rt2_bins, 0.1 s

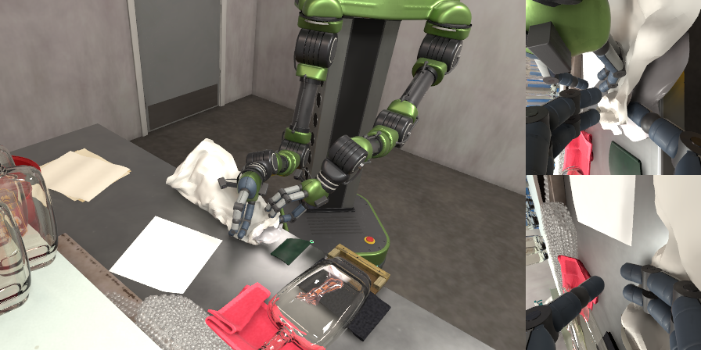R 664 -512 793, 80 -31 -51, -48 18 -86, 16, tips 0 -17 145, 12 15 146, -12 16 146. L 621 -415 801, 28 -88 -37, -23 32 -92, 23, tips 0 21 145, 12 -19 146, -12 -20 146. Camera 1350 -570 1403, -83 13 -55, 11 99 7

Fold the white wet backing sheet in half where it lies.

0 128 128 128 128 128 128 217 128 128 128 128 128 128 128 128 128 126 133 129 128 128 128 183 128 128 128 128 128 128 128 128 128
